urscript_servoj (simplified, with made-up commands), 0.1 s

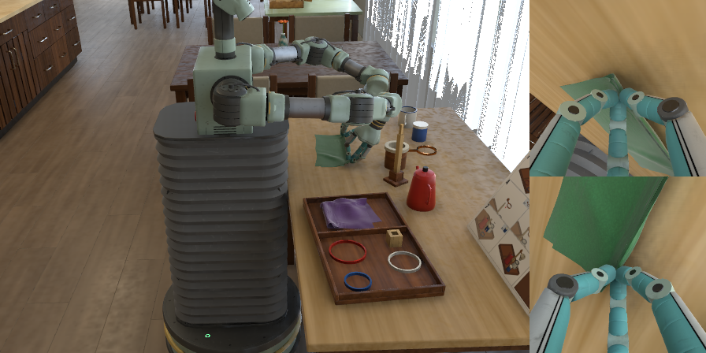R joints 87 1 -106 64 -88 96 -142, 457 66 25, -43 13 -89, 88 -14 -45, 0, tips 0 -11 147, 5 2 149, -6 4 148. L joints 88 38 -106 77 -113 119 -13, 464 292 28, -48 4 -88, 87 -14 -48, 0, tips 0 11 147, 6 -4 148, -5 -2 149. Torso joints 317. Base. Camera 115 -1661 883, 1 88 -47, 100 -3 -2
right: servoj([1.5154, 0.0104, -1.8497, 1.1131, -1.5395, 1.6775, -2.4860])
right: rq_move(255)
right: set_thumb([0.000, -0.011, 0.147])
right: set_index([0.005, 0.002, 0.149])
right: set_middle([-0.006, 0.004, 0.148])
left: servoj([1.5326, 0.6687, -1.8546, 1.3359, -1.9711, 2.0791, -0.2183])
left: rq_move(255)
left: set_thumb([0.000, 0.011, 0.147])
left: set_index([0.006, -0.004, 0.148])
left: set_middle([-0.005, -0.002, 0.149])
set_torso([0.317])
set_base([0.000, 0.000, 0.0000])

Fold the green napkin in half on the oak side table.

right: servoj([1.5529, 0.0100, -1.8683, 1.1921, -1.6173, 1.5953, -2.3794])
right: rq_move(186)
right: set_thumb([0.000, -0.036, 0.146])
right: set_index([0.035, 0.019, 0.149])
right: set_middle([-0.030, 0.017, 0.147])
left: servoj([1.5165, 0.7365, -1.7827, 1.4599, -2.0228, 1.9550, -0.0825])
left: rq_move(186)
left: set_thumb([0.000, 0.036, 0.146])
left: set_index([0.030, -0.017, 0.147])
left: set_middle([-0.035, -0.020, 0.149])
set_base([0.000, 0.000, 0.0003])
